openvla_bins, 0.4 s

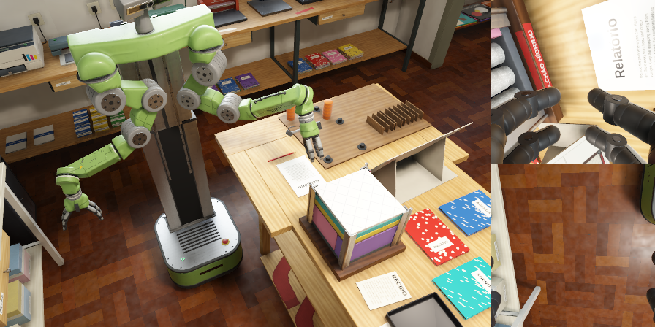R -703 243 1612, -6 76 65, 91 -22 34, 126, tips 18 -74 147, 18 74 147, -18 74 147, -18 -74 147. L 278 -29 1492, 27 91 31, -5 -31 95, 21, tips 19 19 146, 18 -18 147, -18 -19 146, -18 19 147. Base. Camera 2070, -6 -71 -70

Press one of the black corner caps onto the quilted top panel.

129 125 129 127 128 128 255 128 128 128 128 128 128 128 128 128 128 128 128 130 126 131 127 128 128 43 128 128 128 128 128 128 128 128 128 128 128 128 128 128 128
